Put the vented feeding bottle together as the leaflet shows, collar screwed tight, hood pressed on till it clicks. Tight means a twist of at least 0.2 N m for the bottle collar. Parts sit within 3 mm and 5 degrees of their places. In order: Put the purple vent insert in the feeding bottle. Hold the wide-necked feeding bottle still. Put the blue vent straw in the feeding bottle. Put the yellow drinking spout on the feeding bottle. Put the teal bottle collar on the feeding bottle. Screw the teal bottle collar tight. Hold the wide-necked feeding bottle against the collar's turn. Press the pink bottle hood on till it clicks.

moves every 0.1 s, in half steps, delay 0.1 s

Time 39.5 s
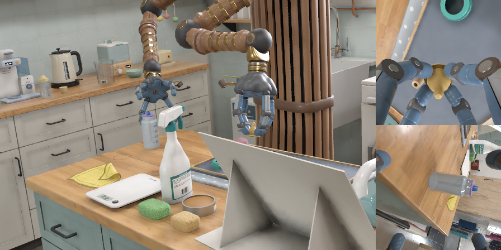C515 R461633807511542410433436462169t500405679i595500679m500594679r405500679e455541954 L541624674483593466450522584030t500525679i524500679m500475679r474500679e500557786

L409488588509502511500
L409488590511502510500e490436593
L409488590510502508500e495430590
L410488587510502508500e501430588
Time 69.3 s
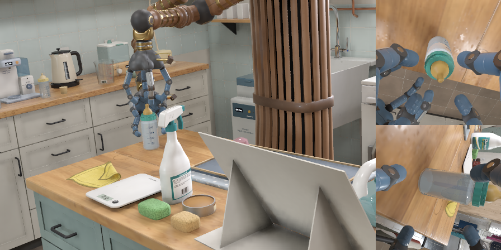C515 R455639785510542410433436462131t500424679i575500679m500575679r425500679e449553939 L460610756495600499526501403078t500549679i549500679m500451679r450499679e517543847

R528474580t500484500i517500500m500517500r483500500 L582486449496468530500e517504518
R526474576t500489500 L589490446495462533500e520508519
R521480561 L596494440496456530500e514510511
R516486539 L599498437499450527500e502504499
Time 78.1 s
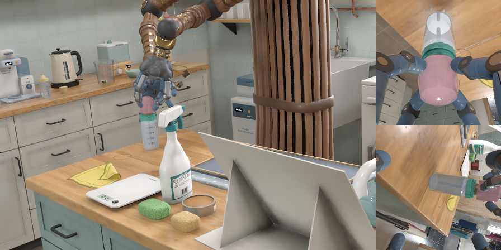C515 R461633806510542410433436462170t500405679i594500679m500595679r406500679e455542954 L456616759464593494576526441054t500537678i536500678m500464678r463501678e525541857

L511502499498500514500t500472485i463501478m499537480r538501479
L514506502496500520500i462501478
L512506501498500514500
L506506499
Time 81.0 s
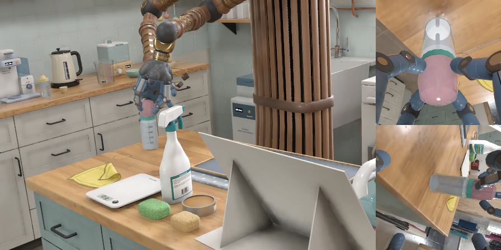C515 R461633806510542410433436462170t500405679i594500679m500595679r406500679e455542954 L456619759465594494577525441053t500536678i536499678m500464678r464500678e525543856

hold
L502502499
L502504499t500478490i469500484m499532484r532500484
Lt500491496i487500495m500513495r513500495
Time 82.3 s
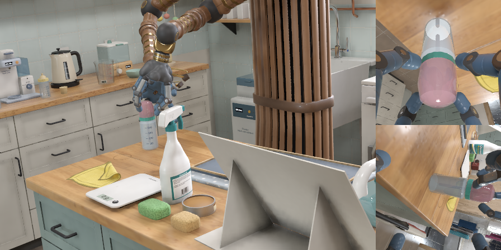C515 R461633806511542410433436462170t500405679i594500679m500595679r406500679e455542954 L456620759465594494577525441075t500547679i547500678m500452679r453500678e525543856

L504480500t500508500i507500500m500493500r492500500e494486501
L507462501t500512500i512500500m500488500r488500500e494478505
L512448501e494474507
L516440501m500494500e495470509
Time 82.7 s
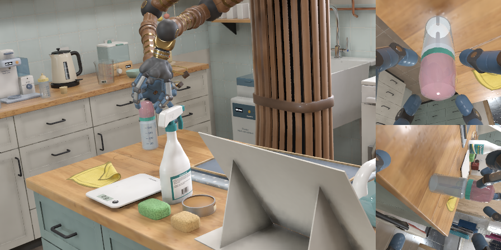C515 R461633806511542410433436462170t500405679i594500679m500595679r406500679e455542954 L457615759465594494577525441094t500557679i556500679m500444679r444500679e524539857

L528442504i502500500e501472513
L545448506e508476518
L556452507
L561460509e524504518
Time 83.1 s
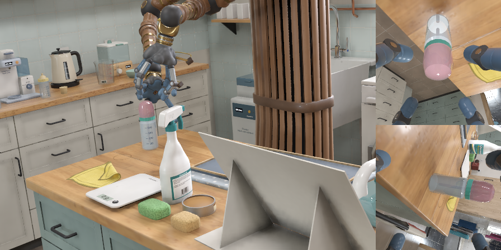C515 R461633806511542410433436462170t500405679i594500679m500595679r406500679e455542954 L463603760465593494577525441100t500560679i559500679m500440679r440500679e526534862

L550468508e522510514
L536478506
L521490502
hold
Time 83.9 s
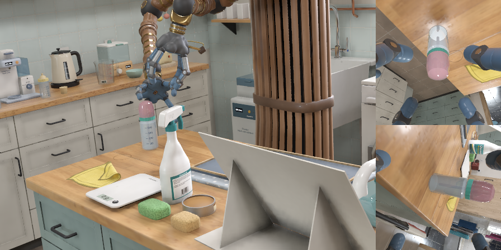C515 R461633806511542410433436462170t500405679i594500679m500595679r406500679e455542954 L473597761465594494577525441100t500560679i559500679m500440679r440500679e530535864

hold
hold
hold
hold
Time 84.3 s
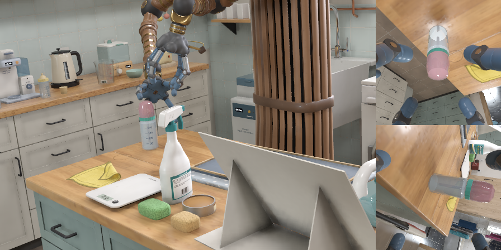C515 R461633806510542410433436462170t500405679i594500679m500595679r406500679e455542954 L473597761465594494577525441100t500560679i559500679m500440679r440500679e530535864

hold
hold
hold
hold
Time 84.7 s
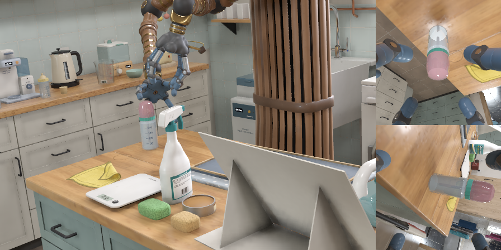C515 R461633806510542410433436462170t500405679i594500679m500595679r406500679e455542954 L473597761465594494577525441100t500560679i559500679m500440679r440500679e530535864

done
